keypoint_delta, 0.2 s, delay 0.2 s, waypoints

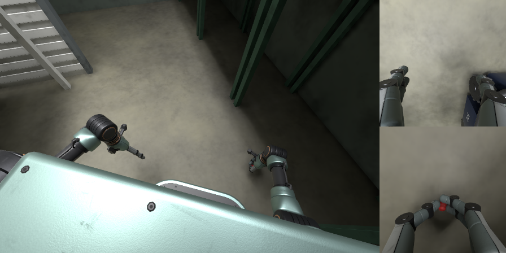R 354 876 257, -6 99 9, 59 -4 81, 4, tips 0 -14 145, 12 3 145, -12 13 146. L -287 681 256, 0 100 0, 97 0 -25, 126, tips 0 75 145, 12 -74 147, -12 -74 147. Base. Camera 900, 0 86 50, 100 0 0

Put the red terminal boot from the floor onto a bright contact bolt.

R482505529535496454529500446t500502499i500500500m500498499 L499499499500500501500500501 B500499500
